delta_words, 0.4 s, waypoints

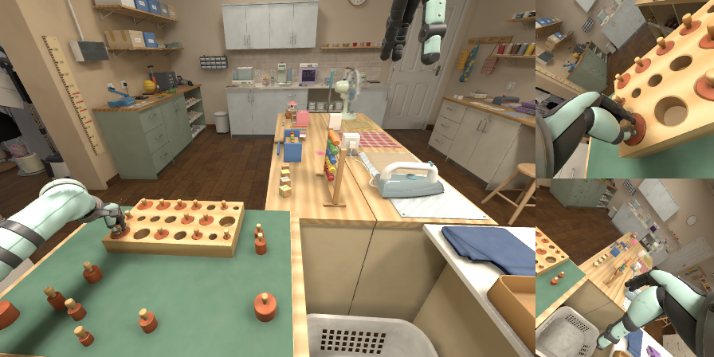R 147 4 268, 0 100 0, 13 0 99, 81, tips 13 -10 103, 18 89 104, 3 90 105. L -440 438 473, 0 100 0, 23 0 -97, 3, tips 13 -31 104, 21 -45 106, 6 -47 105. Base. Head 7 20. Camera 511, -1 50 86, 100 2 0

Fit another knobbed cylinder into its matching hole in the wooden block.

L right 0 tipaway 0 open 2t500501500i500499500m500499500 B500500500 E499500
